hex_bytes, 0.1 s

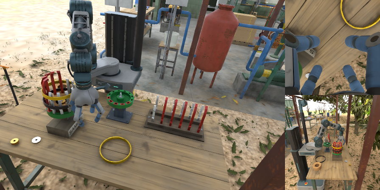R -191 540 593, 0 100 1, -24 1 -97, 72, tips 0 -45 157, 45 0 157, 0 45 157, -45 0 157. Base. Camera 714, 6 56 83, 99 -10 0

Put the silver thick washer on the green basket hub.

74D90F85F80E8009318CD800800800800800800800800800800800800800800800
